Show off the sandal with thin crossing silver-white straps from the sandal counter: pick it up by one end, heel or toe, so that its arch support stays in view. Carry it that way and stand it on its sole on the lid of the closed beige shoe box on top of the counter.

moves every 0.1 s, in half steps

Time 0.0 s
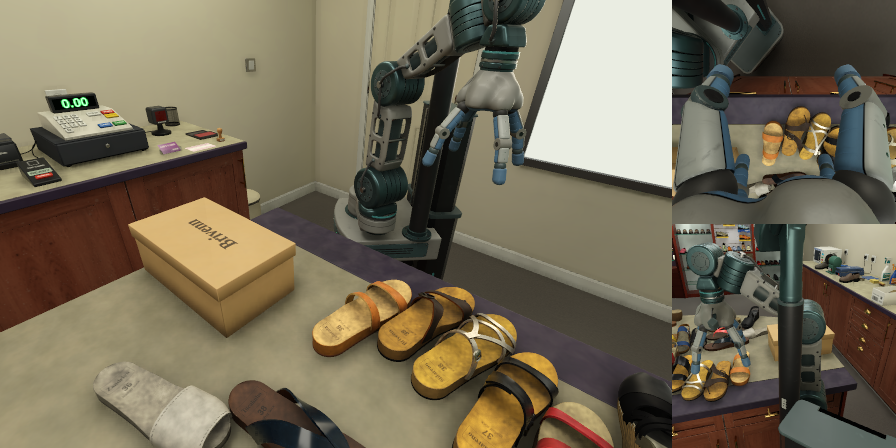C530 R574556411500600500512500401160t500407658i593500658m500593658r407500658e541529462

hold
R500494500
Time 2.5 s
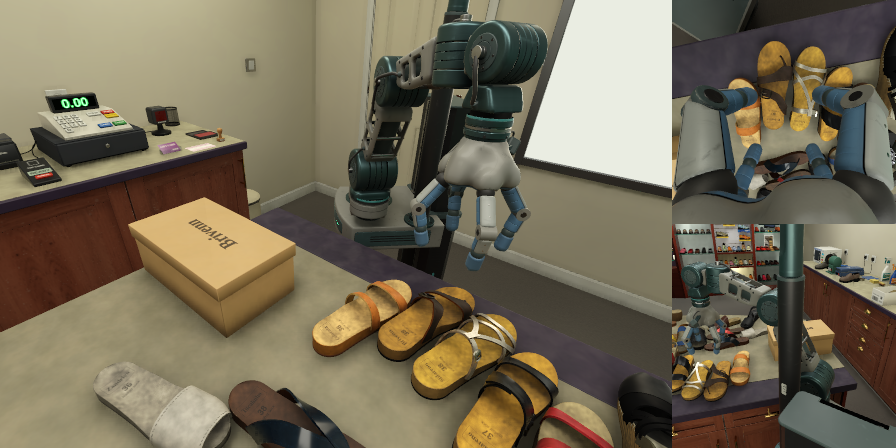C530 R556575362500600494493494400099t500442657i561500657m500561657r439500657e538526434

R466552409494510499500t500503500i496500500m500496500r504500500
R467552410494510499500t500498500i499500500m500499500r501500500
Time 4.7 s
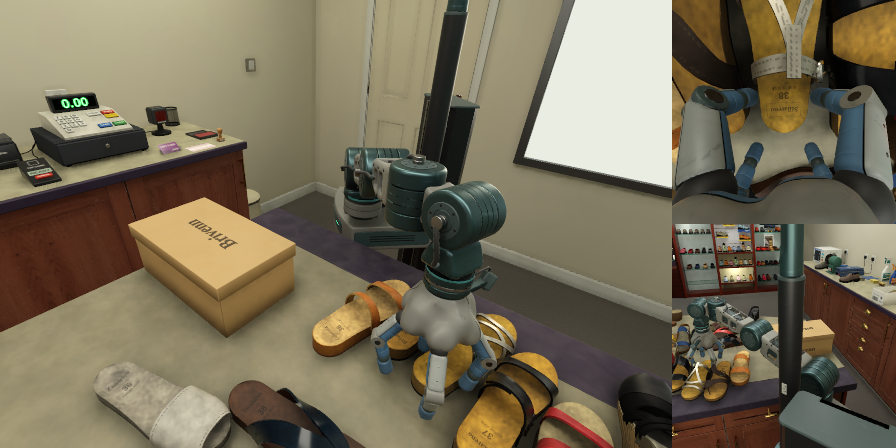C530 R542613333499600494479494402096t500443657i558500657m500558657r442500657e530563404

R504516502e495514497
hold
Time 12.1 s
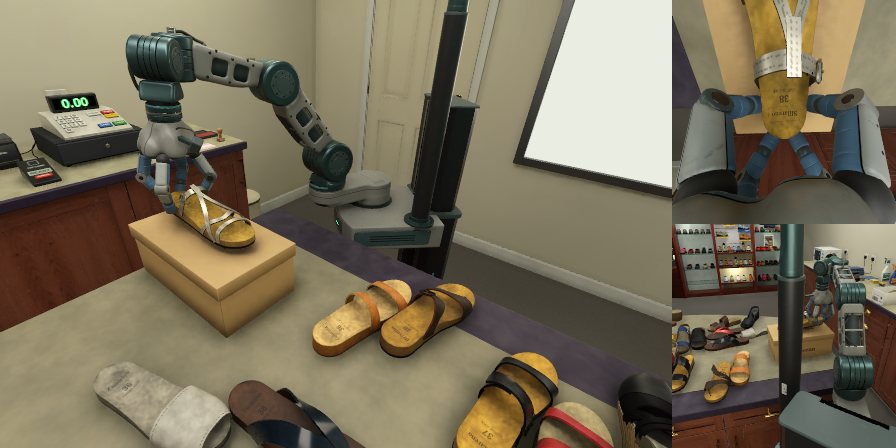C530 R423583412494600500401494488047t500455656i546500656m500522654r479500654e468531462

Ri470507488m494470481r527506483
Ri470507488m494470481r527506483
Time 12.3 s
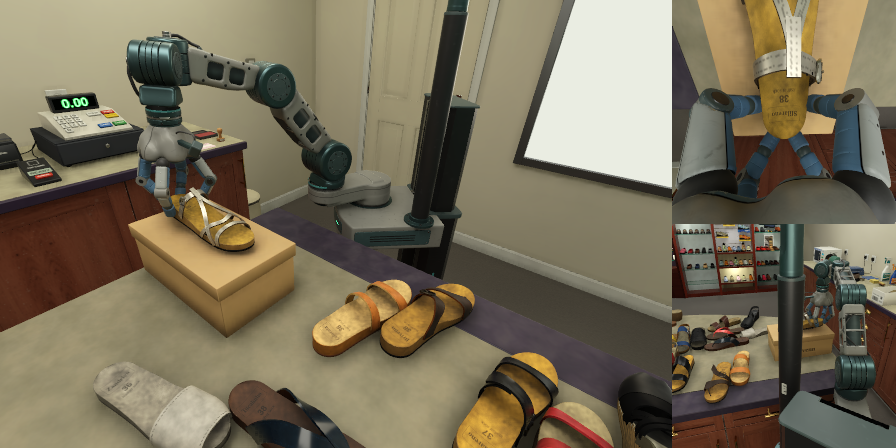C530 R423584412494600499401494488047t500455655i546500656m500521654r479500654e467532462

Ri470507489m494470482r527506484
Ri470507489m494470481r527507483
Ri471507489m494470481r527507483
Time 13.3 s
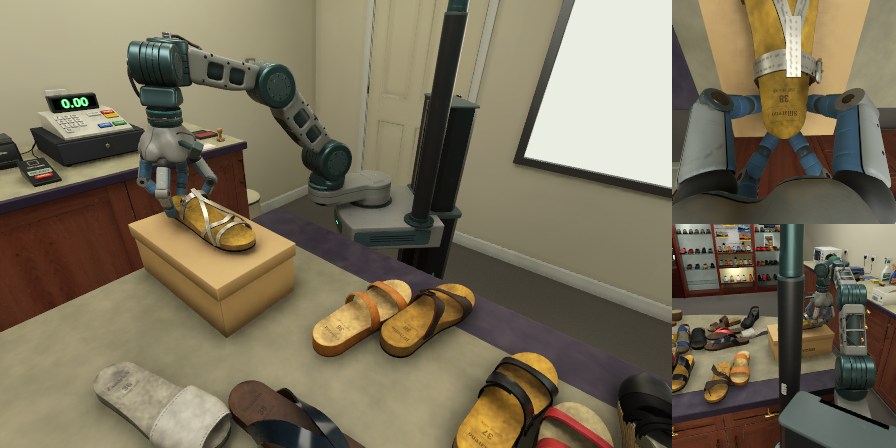C530 R423584412495600499401494488047t500455655i546500656m500521654r479500654e467532462

R501506502i471508489m493470481r528507483
R501510502i471508489m493470481r528507483
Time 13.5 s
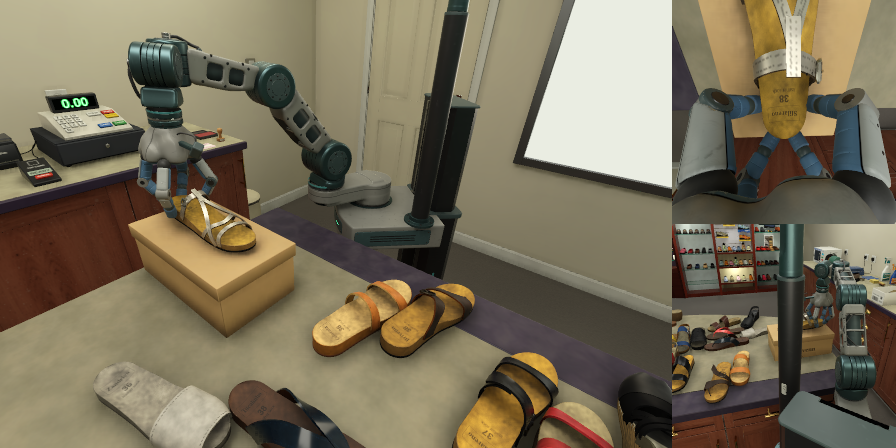C530 R423585412494600499401494488047t500455655i546500656m500521654r479500654e466532462

R501512502i472508489m493470481r528507483
R501512502i472508489m493470481r528508483
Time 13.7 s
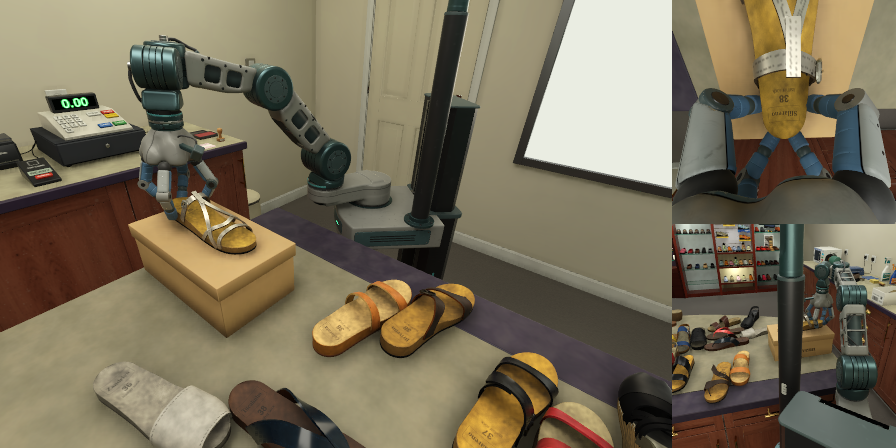C530 R423586412494600499401494488047t500455655i546500656m500521654r479500654e465533462

R501512502t499516496i472508490m493470481r528508484
R500514500t499516496i472508490m493470481r528508483
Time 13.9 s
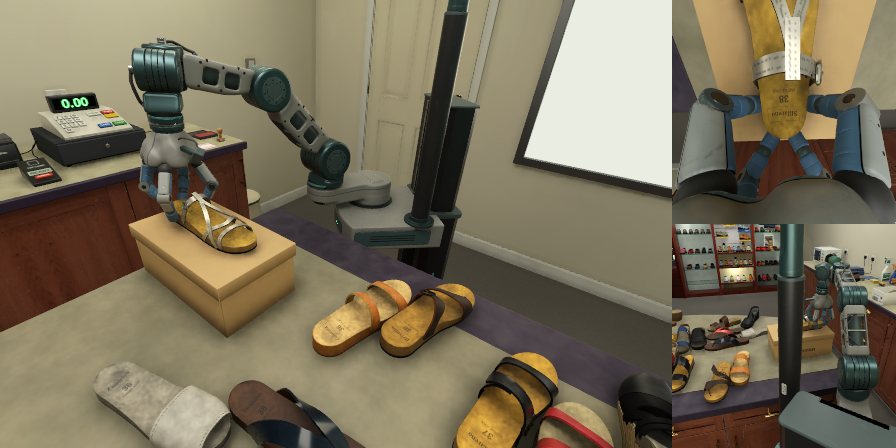C530 R423587412495600499401494488047t500455655i546500655m500521654r479500654e463534462

R500514500t499516496i472508491m493470481r528508483
R500498500i473508490m492470481r528508482
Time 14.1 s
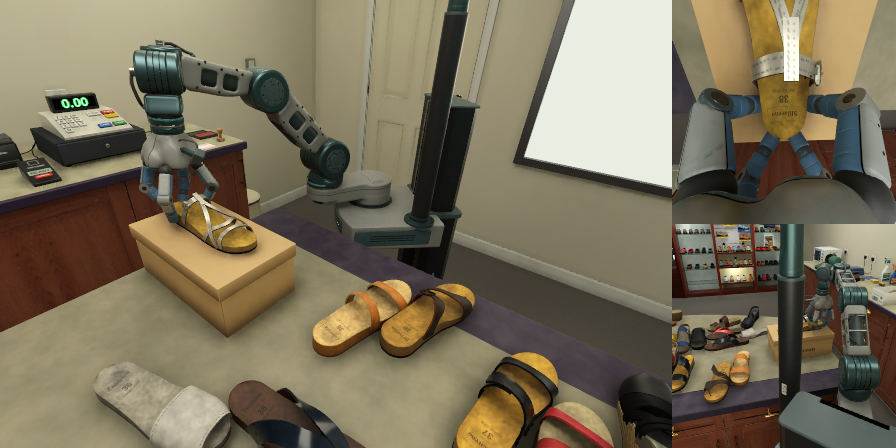C530 R423588412495600498401494488047t500455655i546500655m500521654r480500654e462535462

Ri473508490m492471482r528508482
R500498500i473508490m492470480r528508482
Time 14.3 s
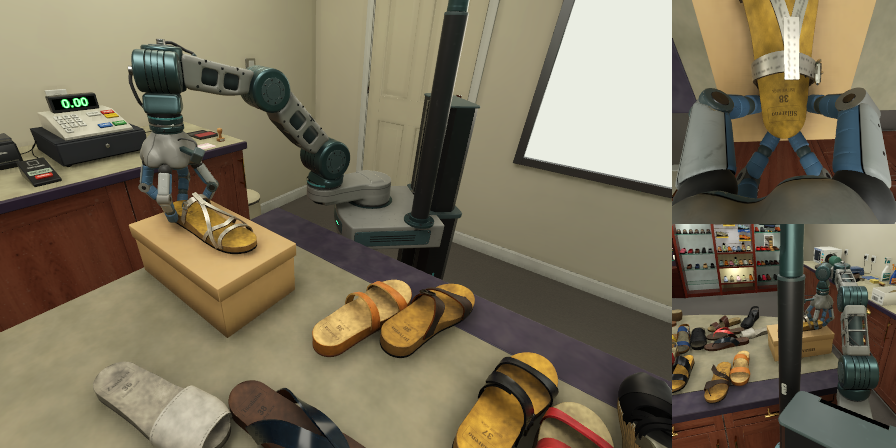C530 R423587412495600498401495488047t500455655i546500655m500521654r480500654e463534462

Rt499516496i473508491m492470481r528508483
R500500500500500500500t499516496i473508491m492470481r528508482
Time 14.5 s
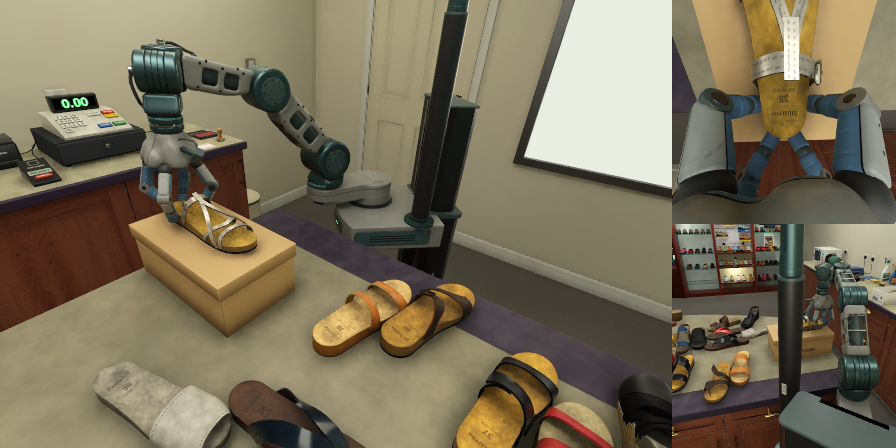C530 R423587412495600498401495488047t500455655i546500655m500521654r480500654e463534462

Rt499516496i473508491m492470481r528508482
R500500500501500502500t499512497i479506494m494476486r522506487
R500498500t500504499i493502498m498492496r508502496
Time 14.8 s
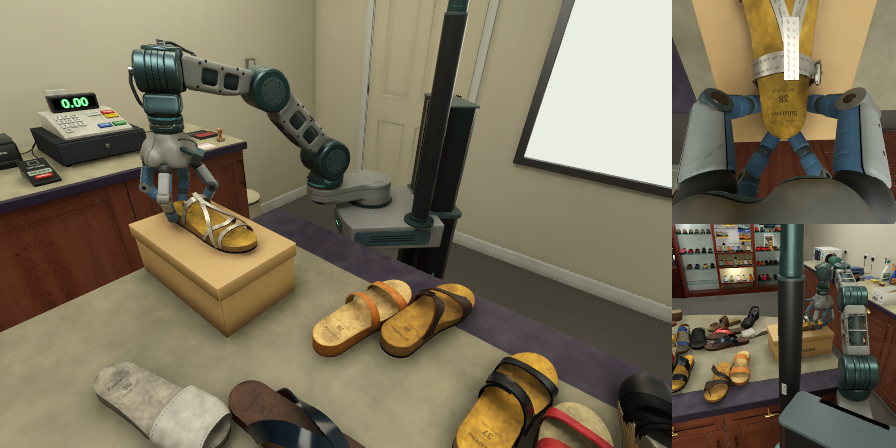C530 R423587412495600498401495488047t500455655i546500655m500521654r480500654e463535462

R500496500t500499500i501500500m500501500r499500500
Rt500497500i503500500m500503500r497500500
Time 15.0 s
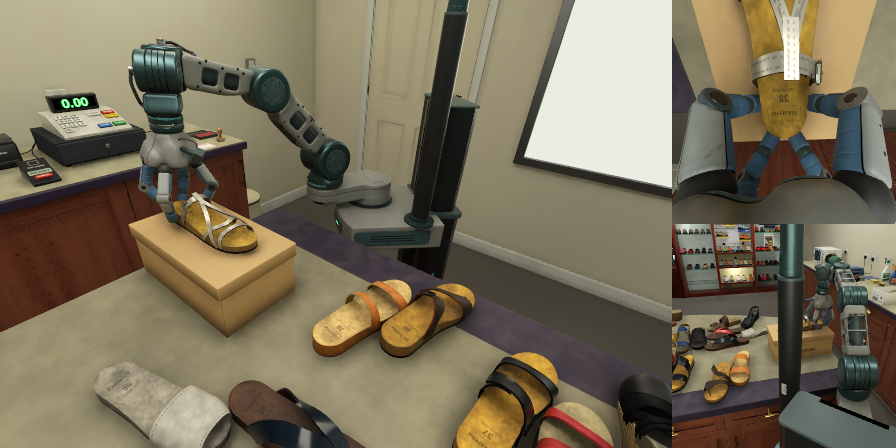C530 R423587412495600499401494488050t500453656i549500655m500523655r479500654e463534462

Rt500496500i504500500m500505500r495500500
Rt500483501i516500501m500533502r466500502
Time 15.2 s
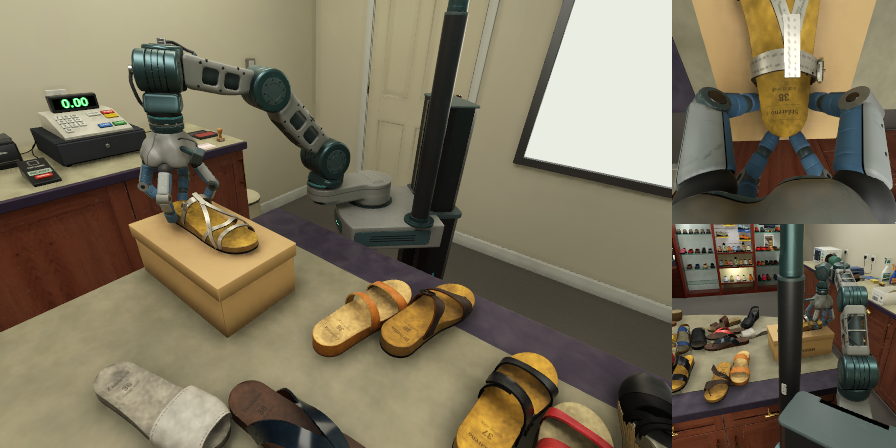C530 R423587412494600499401494488055t500450656i551500655m500525655r477500654e463534462

Rt500477501i523500502m500536503r463500503
Rt500483501i518500502
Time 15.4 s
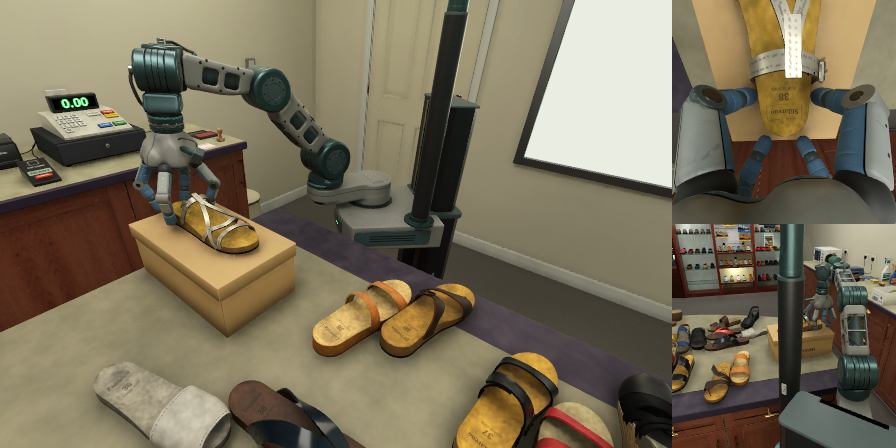C530 R423587412494600499401494488091t500437657i563500657m500547657r454500657e464534462

Rt500498500i504500500r485500500
Rt500508500i493500500m500506500
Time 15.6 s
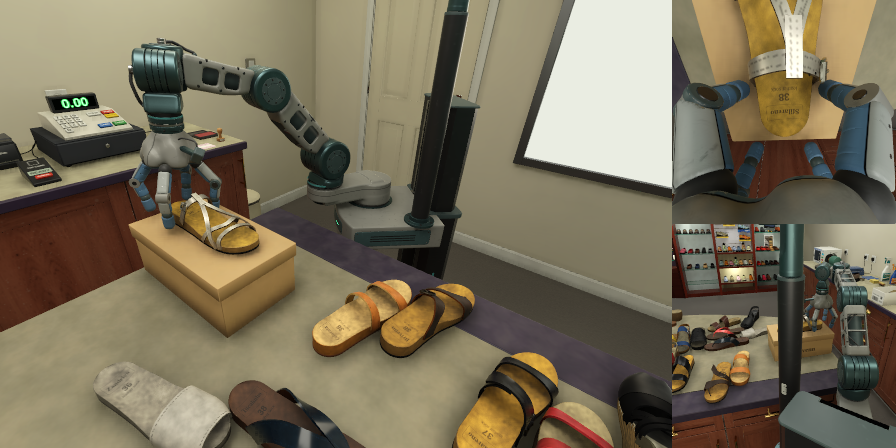C530 R423587412494600499401494488109t500431657i570500657m500559658r442500657e464534462

R500496500i491500500r497500500
R498480501
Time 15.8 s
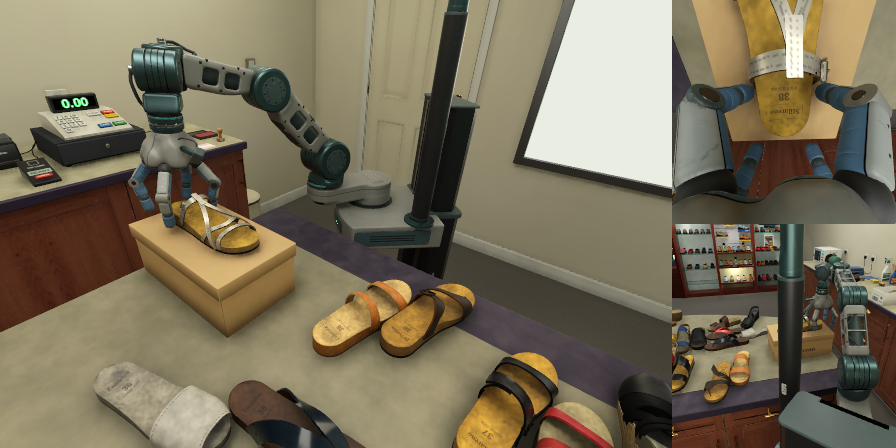C530 R423587412494600499401494488104t500437657i564500657m500561658r440500657e464534462

R498464501
R503448503
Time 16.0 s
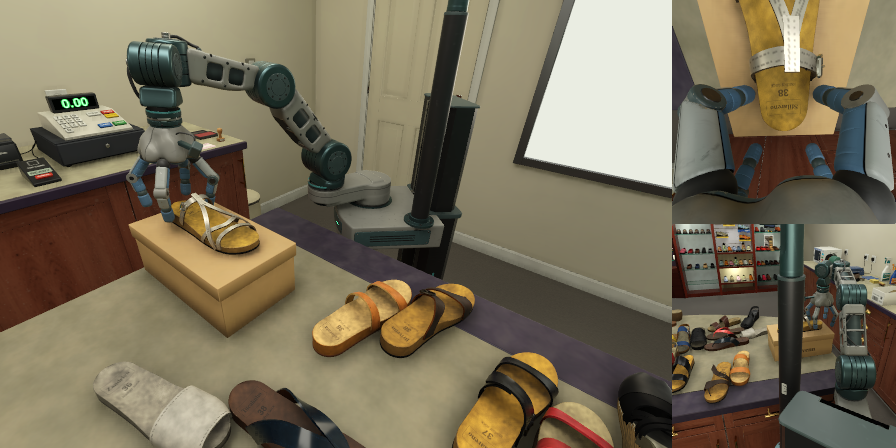C530 R423583412495600499401495488103t500438657i562500657m500561658r439500657e468531462

R502438506
R505432509501500502500
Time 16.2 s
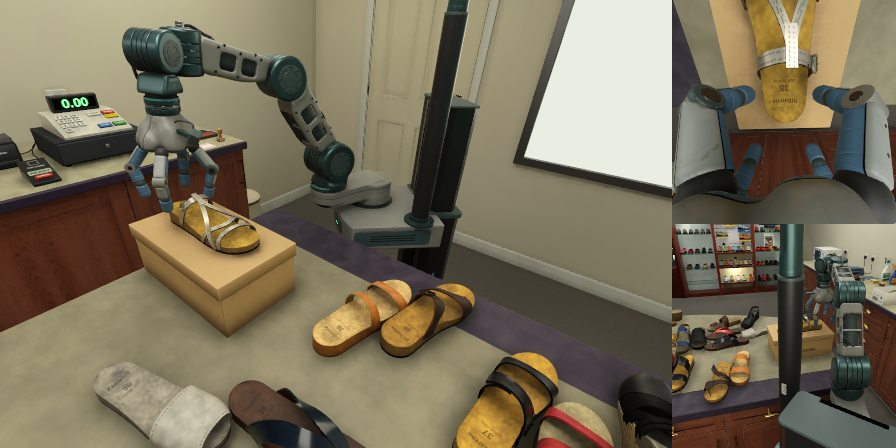C530 R423579412495600499401495488103t500438657i562500657m500561658r439500657e475527462

R514418514
R527406520
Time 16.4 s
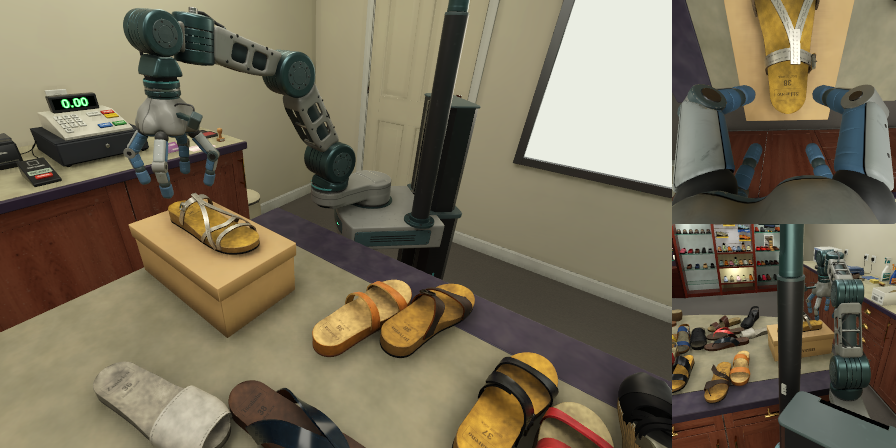C530 R424572414495600499401495488103t500438657i562500657m500561658r439500657e478526462

R532414520
R528434518
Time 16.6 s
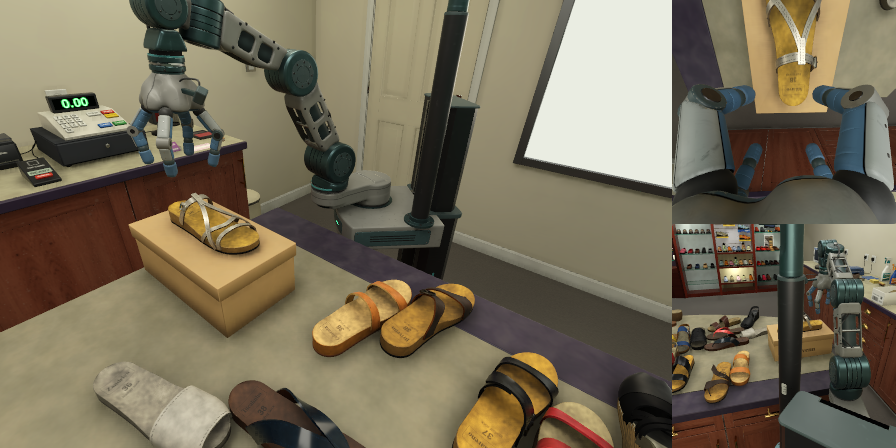C530 R428560416495600499401494488103t500438657i562500657m500561658r439500657e479525462

R513466510
R504488505
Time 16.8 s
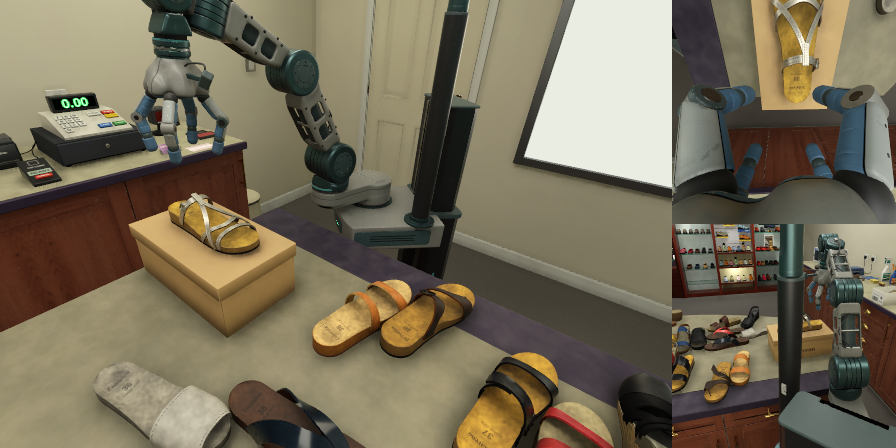C530 R430556418494600499401494488103t500438657i562500657m500561658r439500657e480525462

hold
hold
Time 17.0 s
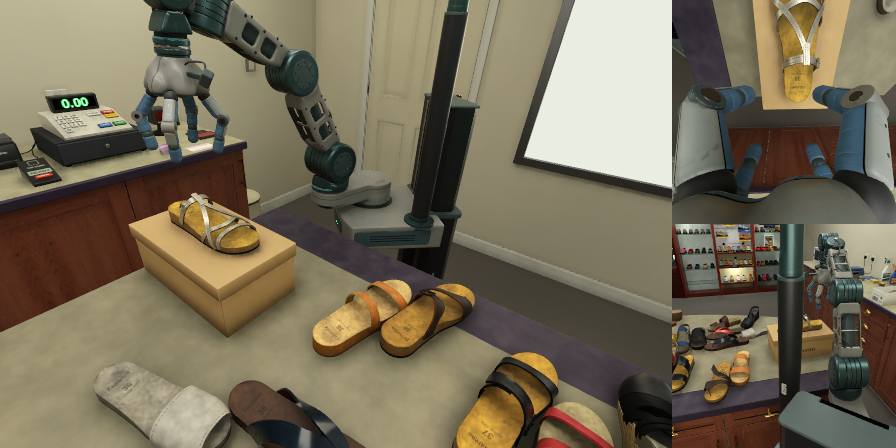C530 R430555418494600499401494488103t500438657i562500657m500561658r439500657e480525462

hold
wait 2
R499498498
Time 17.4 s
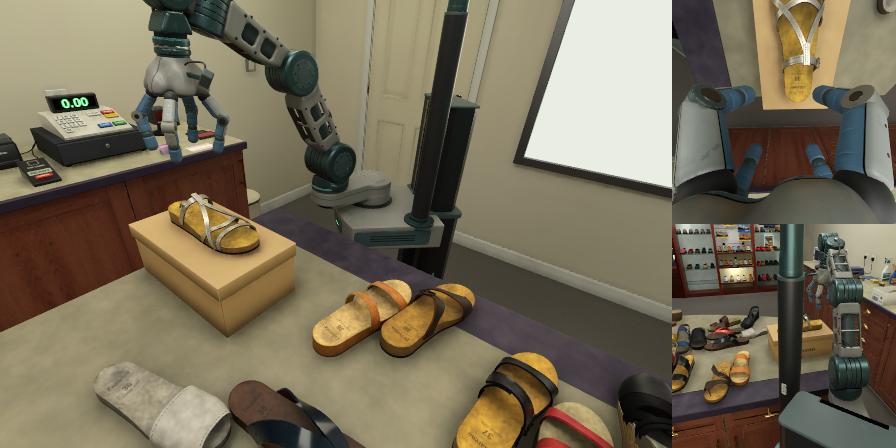C530 R430555418494600499401494488103t500438657i562500657m500561658r439500657e480525462

hold
hold
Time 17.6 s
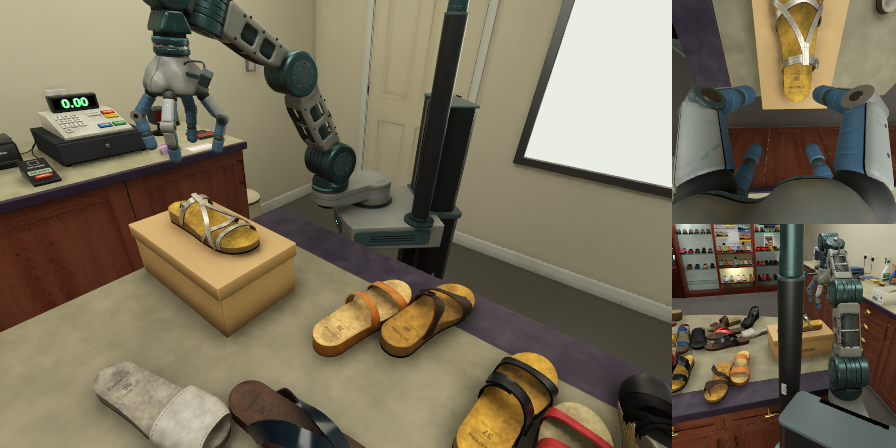C530 R430555417494600499401494488103t500438657i562500657m500561658r439500657e479525461

hold
hold
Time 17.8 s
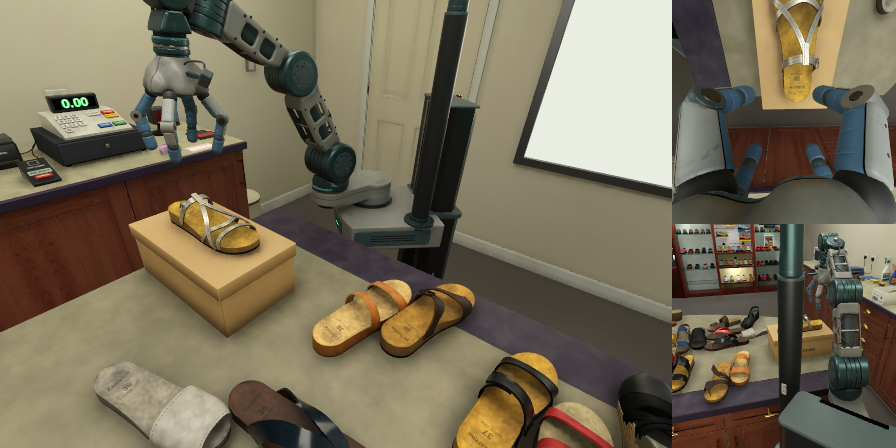C530 R430555417494600499401494488103t500438657i562500657m500561658r439500657e479525461

hold
hold
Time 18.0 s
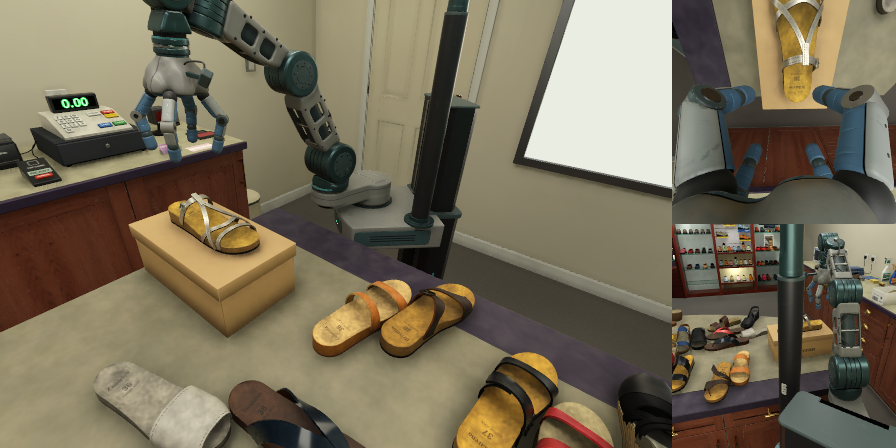C530 R430555417494600499401494488103t500438657i562500657m500561658r439500657e479525461

hold
hold
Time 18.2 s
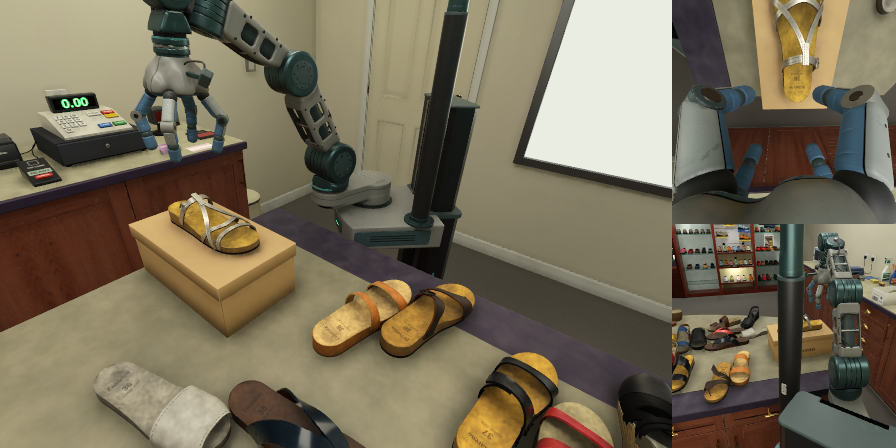C530 R430555417494600499401494488103t500438657i562500657m500561658r439500657e479525461

done
